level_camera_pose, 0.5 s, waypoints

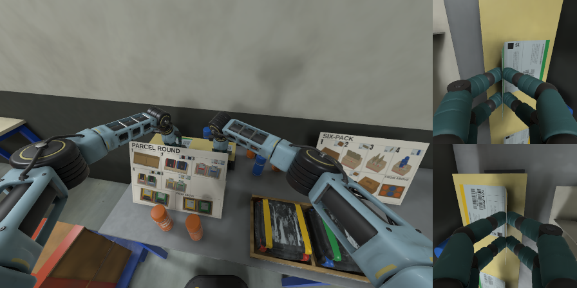R 27 516 489, 5 95 32, -16 33 -93, 0, tips 19 -4 130, 19 7 131, -19 7 131, -19 -4 129. L -205 516 531, 6 94 32, 16 -33 93, 0, tips 19 3 130, 19 -8 131, -19 -7 130, -19 3 130. Base. Head 0 44. Camera 1529, 0 70 72, 100 0 0
R507629372505595532484533407000t500500500i500500500m500500500r500500500 L449629383506594532516467593000t500500500i500500500m500500500r500500500 B500500500 E500500

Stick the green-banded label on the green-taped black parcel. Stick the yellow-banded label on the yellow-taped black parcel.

R508609380508589545485546412000t500512494i500482491m500482490r500515492 L450610390508589546515454587000t500489494i500518490m500518490r500483491
